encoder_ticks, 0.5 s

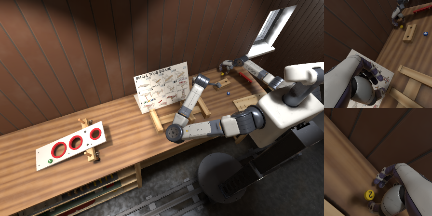R joints 41 24 -35 57 41 -49 -3, 699 -259 51, 0 0 -100, 97 25 0, 40, tips 15 19 124, 24 75 125, 6 74 125, -9 40 66, -21 39 59. L joints 35 54 -27 131 63 -84 19, 452 197 302, -1 0 -100, -82 58 1, 14, tips 15 -32 124, 21 -62 125, 4 -62 125, -12 -62 121, -27 -64 109. Torso joints 808. Base. Camera -190 827 1362, 48 -27 -84, -42 -91 6
2514,2327,1655,2701,2515,1486,2014,40,15,19,124,24,75,125,6,74,125,-9,40,66,-21,39,59,2446,2664,1743,3540,2765,1096,2259,14,15,-32,124,21,-62,125,4,-62,125,-12,-62,121,-27,-64,109,808,0,0,2048

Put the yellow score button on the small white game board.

2513,2302,1652,2629,2525,1540,1976,40,15,20,124,23,75,125,6,75,126,-9,40,66,-21,39,59,2446,2664,1743,3540,2765,1096,2259,15,15,-32,124,21,-62,125,3,-61,125,-12,-62,121,-27,-64,109,808,0,0,2048
